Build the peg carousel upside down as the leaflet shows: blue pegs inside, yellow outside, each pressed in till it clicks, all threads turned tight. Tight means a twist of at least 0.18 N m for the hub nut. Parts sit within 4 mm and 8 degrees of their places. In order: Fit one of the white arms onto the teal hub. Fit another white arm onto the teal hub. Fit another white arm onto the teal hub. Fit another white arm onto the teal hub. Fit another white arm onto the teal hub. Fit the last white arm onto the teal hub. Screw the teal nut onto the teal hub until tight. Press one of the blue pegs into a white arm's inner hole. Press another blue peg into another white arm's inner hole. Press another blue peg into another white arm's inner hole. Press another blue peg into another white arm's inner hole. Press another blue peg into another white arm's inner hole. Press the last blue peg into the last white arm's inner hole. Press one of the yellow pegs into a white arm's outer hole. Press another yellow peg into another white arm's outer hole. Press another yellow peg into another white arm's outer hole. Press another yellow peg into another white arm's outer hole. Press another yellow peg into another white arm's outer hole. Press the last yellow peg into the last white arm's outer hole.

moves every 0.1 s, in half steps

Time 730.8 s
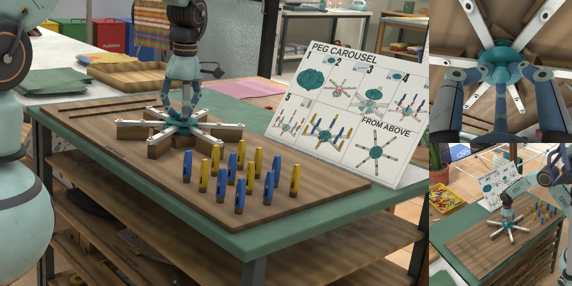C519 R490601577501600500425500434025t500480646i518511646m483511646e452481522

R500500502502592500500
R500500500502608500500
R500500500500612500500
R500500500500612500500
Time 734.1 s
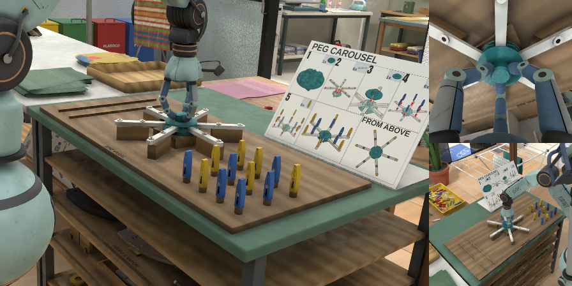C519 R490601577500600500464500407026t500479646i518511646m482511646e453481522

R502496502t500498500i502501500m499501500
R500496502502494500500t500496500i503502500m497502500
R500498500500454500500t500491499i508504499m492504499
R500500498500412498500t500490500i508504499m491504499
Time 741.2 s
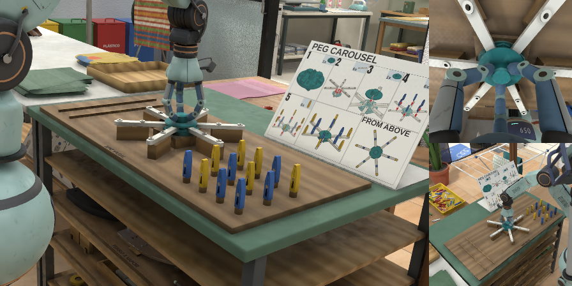C519 R490601577499600501512501401025t500481645i518510645m481511646e453482522

R500500500500604498500
R500498500500564498500
R500498500500524500500
Rt500528483i463484473m535476470
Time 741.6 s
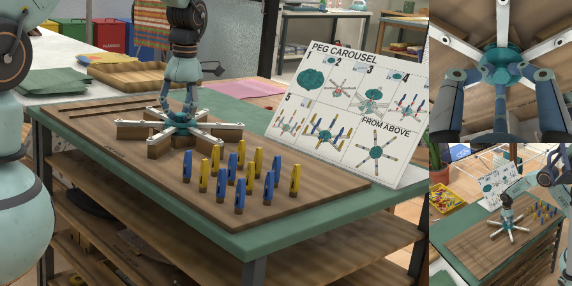C519 R490601577500600501463501407025t500481645i518510645m481511646e453481522

hold
Rt500522488i471486482m528481480
Rt500508497i489495496m511493495
R500498500t500499500i501500500m500501500
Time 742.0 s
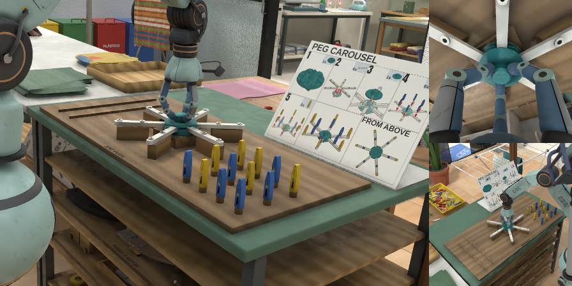C519 R490601577500600501463501407026t500480646i518511646m480511646e453481522

R500496500t500497500i503501500m498502500
R500496500500492500500t500496500i504502500m497502500
R500498500500452498500t500490500i508504500m493504500
R500500498500410498500i508505500m493504500
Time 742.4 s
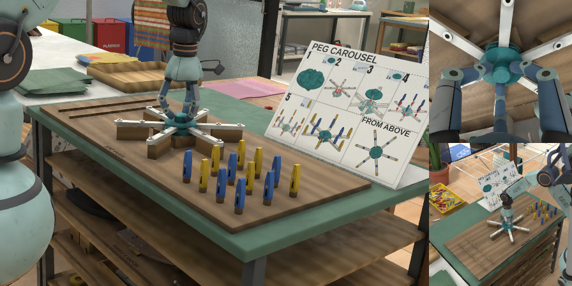C519 R491601577501600501477501403037t500474646i523513646m476513647e453481521

R500500498498390500500i505503500m496503500
R500500500498386500500i501501500m499501500
R500500500500386500500
R500500500500386500500t500500501
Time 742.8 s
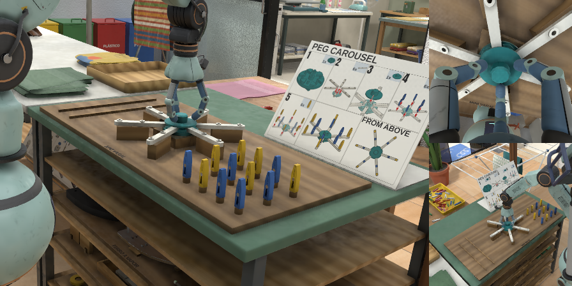C519 R490601577500600501558501419048t500468646i528516646m472516647e453481521

R500500500500386498500
R500500500500386498500
R500500500500384500500
R500500500498386500500
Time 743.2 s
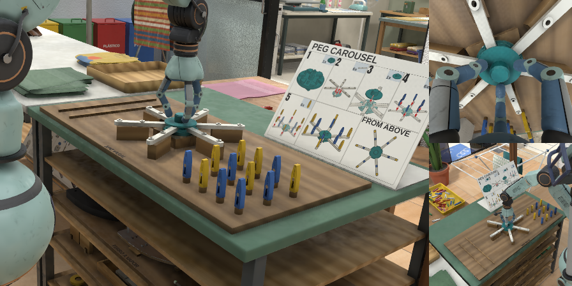C519 R490601577499600501600501492048t500468647i527516646m472516647e453481521

R500500500498388500500
R500500502500384500500
R500500502500386500500
R500500500500384498500
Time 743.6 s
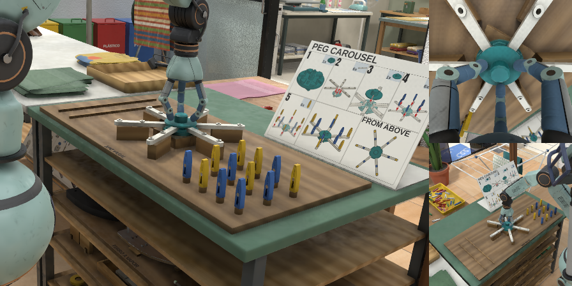C519 R490601577499600500572501569048t500468647i527516646m472516647e453482522

R500500500500384498500
R500500500500386498500t500504500i497498501m503498500
R500500500498386498500t500507498i493496498m508495498
R500502500498394500500t500505500i497498500m504498500
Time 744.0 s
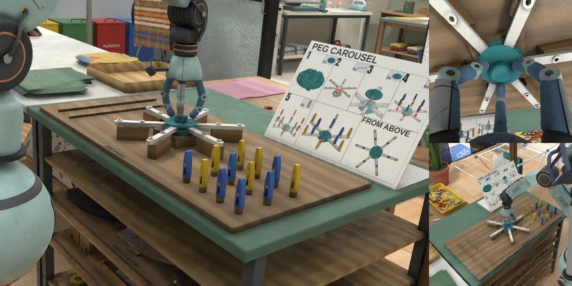C519 R490601577500600499493501600041t500472647i525514646m475514646e453482522

R500502500500434500500t500505500i496498500m504498500
R500500500500476500500m503498501
Rt500505500i497498500m504498500
Rt500501500i496498500m504498500
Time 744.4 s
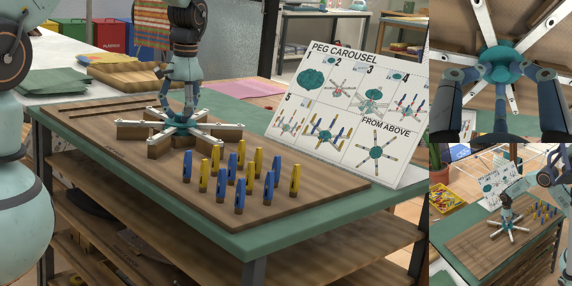C519 R490601577500600499465501593032t500476647i521513646m480512647e453482522

Ri496498500m504497500
Rt500507497i494496497m506496497
Rt500520491i479488488m521488488
Rt500530483i467481476m533481475
Rt500532480i464479471m536479470
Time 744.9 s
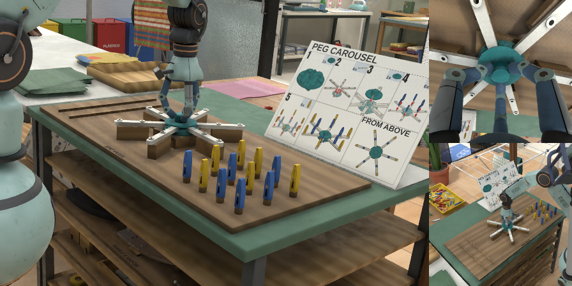C519 R490601577500600499465501594026t500479646i519511646m482511646e453482522

Rt500531481i465480472
Rt500530482
hold
hold
R500500502500544500500
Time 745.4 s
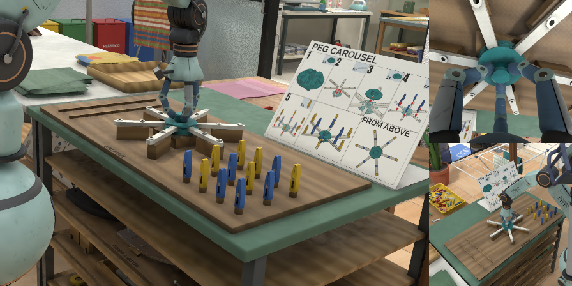C519 R490601577500600499468501595025t500480645i518510645m483511646e453482522

R500500502500590500500
R502500500502608500500
R502500500502610500500
R500500502502608500500
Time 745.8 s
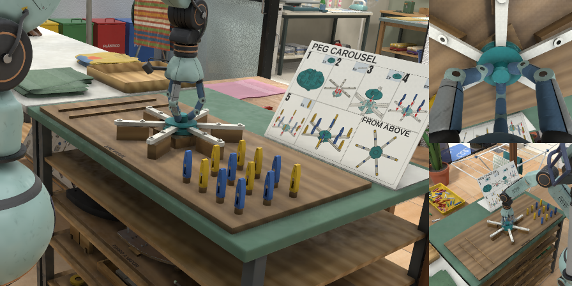C519 R490601577499600499546501589025t500480645i519510645m483511646e453482522

R500500502502606502500
R502500500502584502500
R502500502500562500500
R500498502500552500500i464482473m534477471
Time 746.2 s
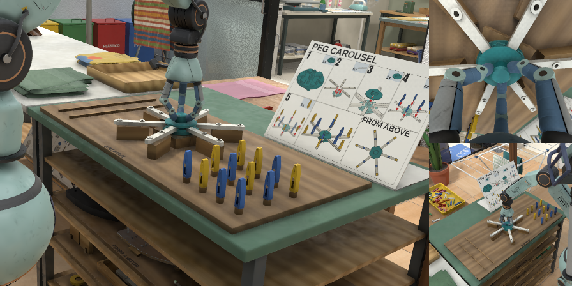C519 R490602577499600499587501549025t500480645i520508645m485512645e453482522

R502498502502550500500
R502498502502550500500i461486473m531474472
R500498502500550500500i460489472
R502498504500550500500i459491472m528471472
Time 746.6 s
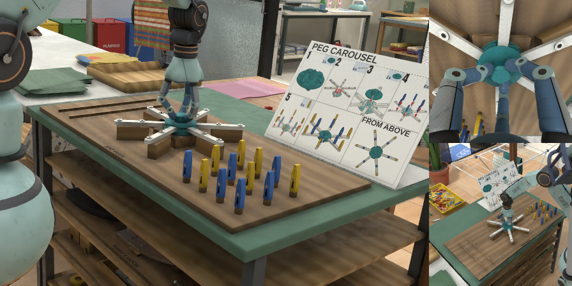C519 R490602577499600500599501515025t500480645i522503645m488516645e453482522

R502498504500546500500
R502498502500530500500i458495473m527467471
Ri458496474m525465471
Ri457498474m524464471
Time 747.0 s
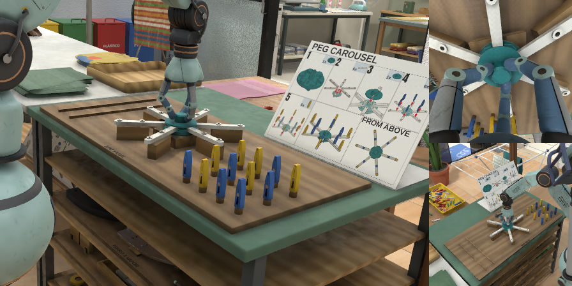C519 R490602577498600500600502499026t500480645i522502644m489517645e453482522

R504498502502504498500m523463471
Rt501530483i457499474m523462471
Rt501530482i456500474m523461470
Rt501523487i464498480m521468477
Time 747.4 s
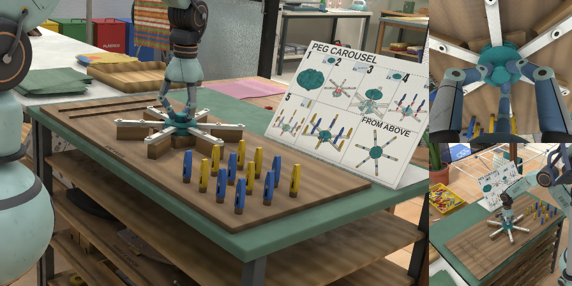C519 R490602577499600501600501499025t500479646i519508645m489516645e453482522

R502498502t500509497i489497496m509491495
R502496502t500499500i502497500m499501500
Rt500498500i504498500m497502500
Rt500496499i505499499m495502500
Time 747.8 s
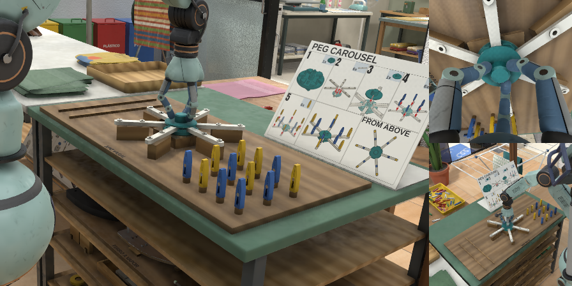C519 R491601577499600501600501498032t500475647i523506645m487519645e453482522

Rt500493499i508505500m488503500
Rt500492500i505508501m485500501
Rt500495500i502508501m489497501
Rt500499501i500505501m495497501
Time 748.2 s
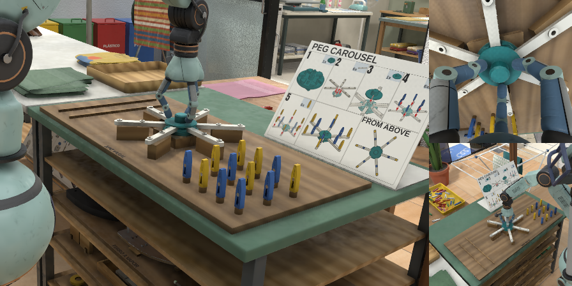C519 R491601577499600501600501497048t500468646i528514646m473518646e453482522

Rm499498501
hold
R500498500i500501500m500499500
R500492500
R500474500
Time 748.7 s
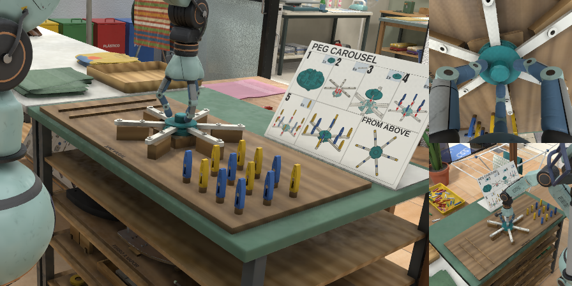C519 R491600577499600501600501497047t500468647i528515646m473516647e453481521

R500454492t500505500i496498500m504497500
R503448462500494500500
R508452428500486500500t500506500i496498500m504498500
R511470398498474500500t500504500i496498500m504498500
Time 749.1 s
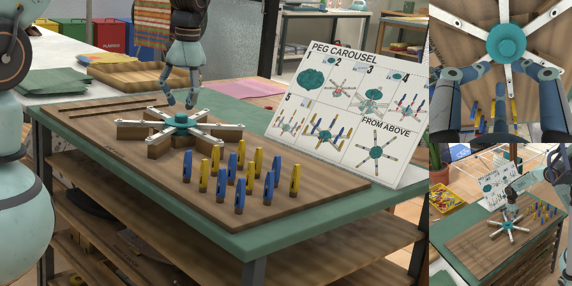C519 R492589566499600501600500505037t500474647i524513646m477514647e450474513

R513492382498464500500t500503499i497498499m504498499
R515504376498456500500t500510496i487493495m513493495
R515506372498452498500t500504499i496498499m504498499
R513504372498452498500t500507498i491495497m508495497
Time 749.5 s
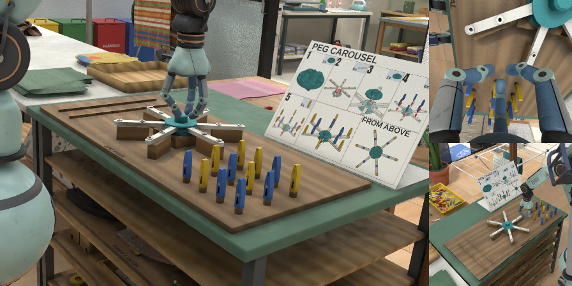C519 R494590539500600501593500537021t500481645i516509644m485509644e447466500

R513504374498454500500t500495502i505503503m495503503
R515506380496460500500
R513508390496468498500
R510518422498478498500
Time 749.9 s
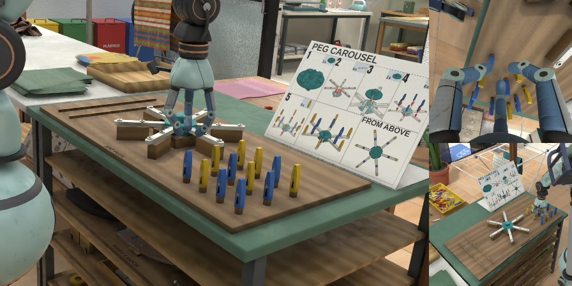C519 R497591515500600501579499561030t500477646i520511647m481512647e445462490

R505526454498488500500
R503520480m499500500
hold
hold
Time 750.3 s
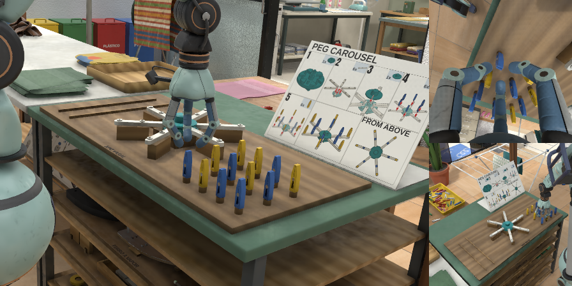C519 R497594511500600500577500563031t500477646i520512647m480512647e447463489

hold
R502522496
R502544494t500503500i497498500m503498500
R500550496t500503499i496497498m505497498
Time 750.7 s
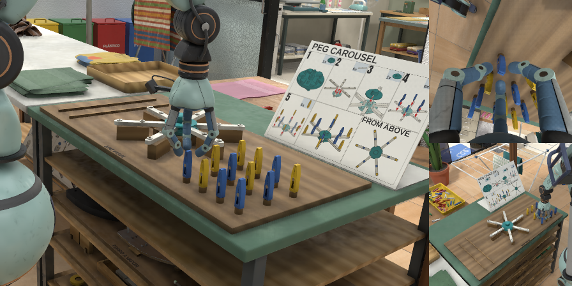C519 R497600510500600500577500563028t500478646i519511647m481511647e451465490

R500546498t500504500i496498500m504498500
R500528500t500504500i496498500m504498500
Rt500503501
Rt500504500i496498500m504498500
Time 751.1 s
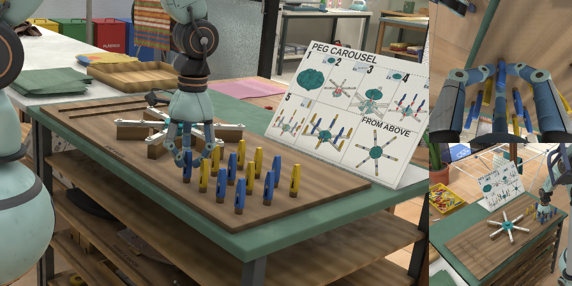C519 R497605510500600500577500563019t500482647i515509646m485509646e455468492

Rt500504500i496498500m504498500
Rt500505500i498499500m504498500
Rt500504500i500501500m499500500
Rt500505500m499501499
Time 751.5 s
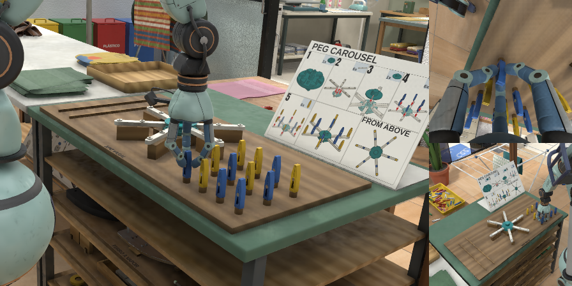C519 R497605510500600500577500563015t500487647i515509647m486508647e455468492

Rt500502499i494497498m506497498
Rt500504498i489493495m512494495
Rt500507496i485490492m516491492
Rt500508495i486493492m515493492
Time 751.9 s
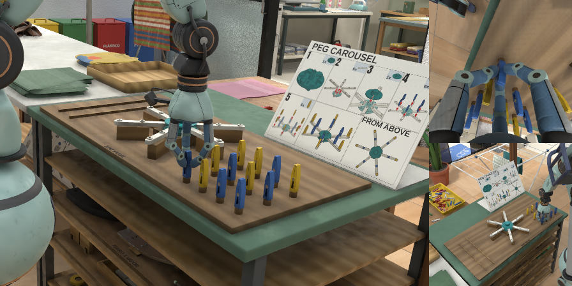C519 R497605510500600500577500563011t500488646i514506647m488506647e455468492

hold
Rm514495493
Ri486495493
hold
R500496500
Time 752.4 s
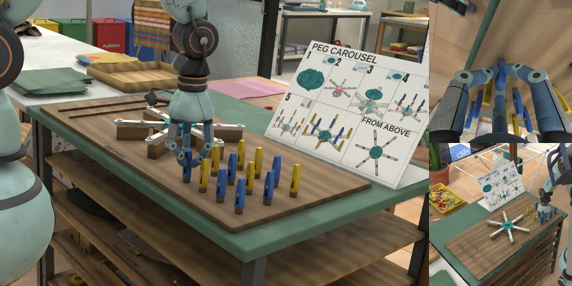C519 R497605510500600500577500563010t500489645i513506647m488506647e455468492

R500478500
R500454502
R496426514
R489414534
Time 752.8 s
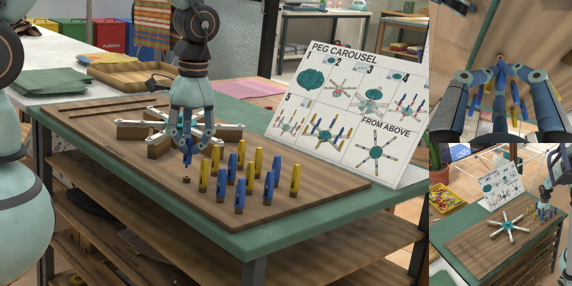C519 R497596511500600500577500563010t500489645i513506647m488506647e448463489

R480440571
R473472607500502500500
R469490627t500506497i485496493m514496493
R467496629500502502500
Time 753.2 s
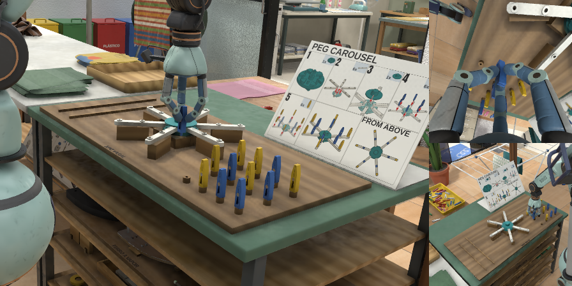C519 R492587532501600499578500563010t500489645i513507647m488506647e443462493

R465496627502504502500
R465496629
R467498627502504502500
R467498629
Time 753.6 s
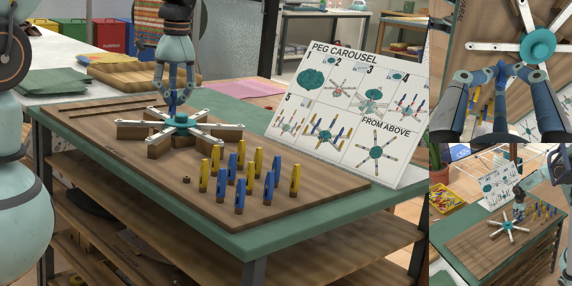C519 R485586559500600499580500560011t500489645i513507647m488506647e444467506

R467498627502502500500
R465498627502502500500
R467500617
R471506603502502500500
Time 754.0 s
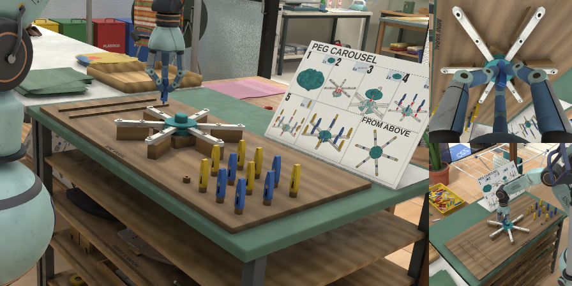C519 R478585586500600499580500559011t500489645i513507647m488506647e444476520

R482520572
R491530538
R498522514
Rm515496492
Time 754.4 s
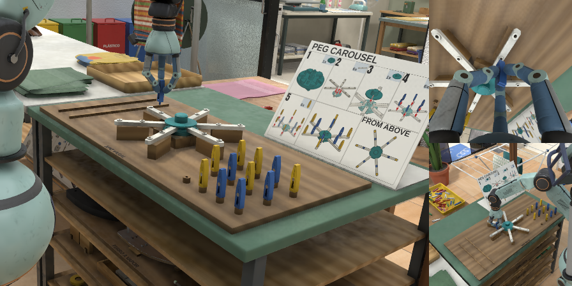C519 R475590596500600499581500559011t500489645i513507647m488506647e444482528

hold
R500500500502500500500
hold
R500500500
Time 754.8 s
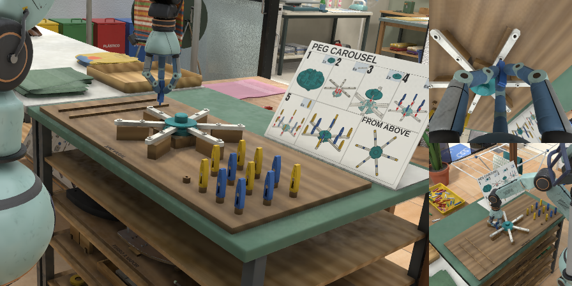C519 R475590596500600500581500559011t500489645i513507647m488507646e444482528

R500502500t500505498i484496492m515496493
R500508500502500496500
R498514500504498492500
R498514498
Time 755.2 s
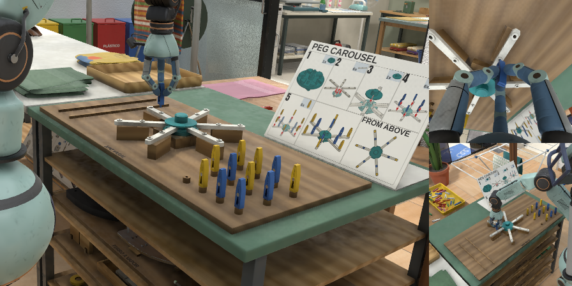C519 R475592596504600502580496559011t500489646i513507647m487507647e444482528

R500512498
R502508500
R502506500
R502504498
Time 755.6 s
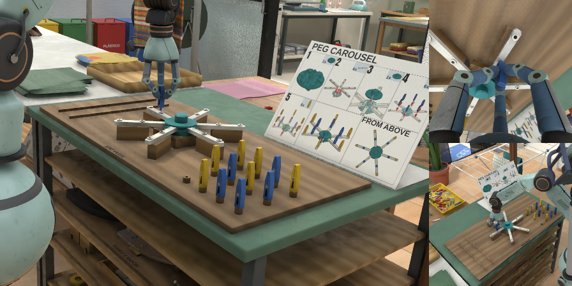C519 R475594596504600502580496559011t500489646i513507647m487507647e444482528

R502504498
R500506500
R500508500
Rt500504498m516497492
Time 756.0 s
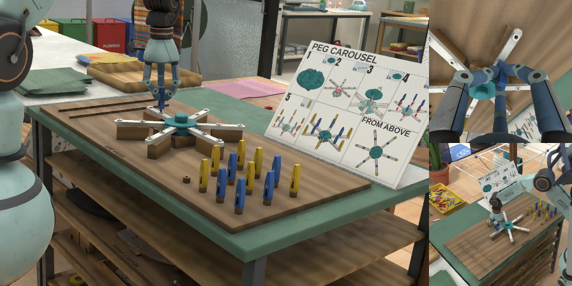C519 R476595596504600502580496559011t500489646i513507647m487507647e444482528

hold
hold
R500492500
R500484500
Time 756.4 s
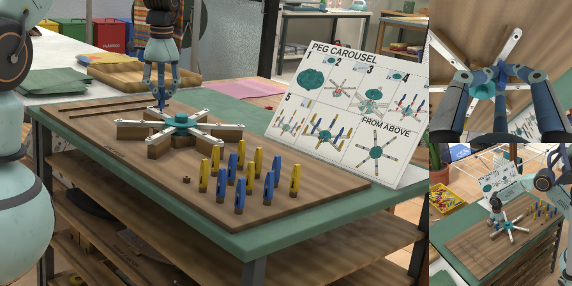C519 R476593596504600502580496559011t500489646i513507647m488507646e444482528

R500478502
R500480502
R500488500
R502496500
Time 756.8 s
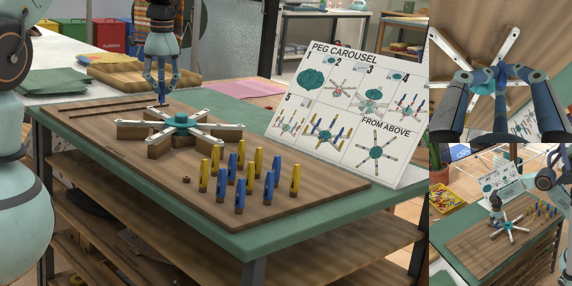C519 R476590596504600502580496559011t500489646i513507647m488507646e444481527

hold
R500500500
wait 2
Rt500503499
hold
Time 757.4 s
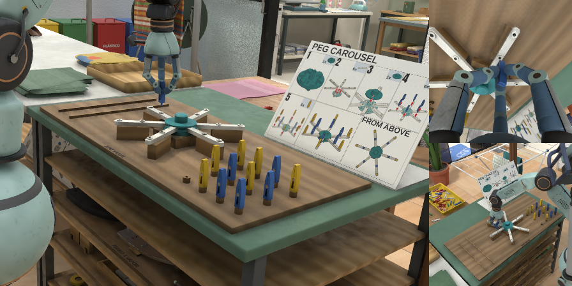C519 R476590596504600502580496559010t500489646i513507647m488507646e444481527

Ri483496491
hold
Rt500503498
hold
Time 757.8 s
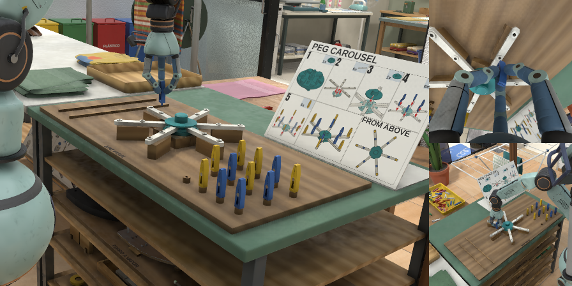C519 R476590596504600502580496559011t500489646i513507647m488507646e444481527

R500506500500500502500
R500514500500502508500
R500516500498502508500
R500514500
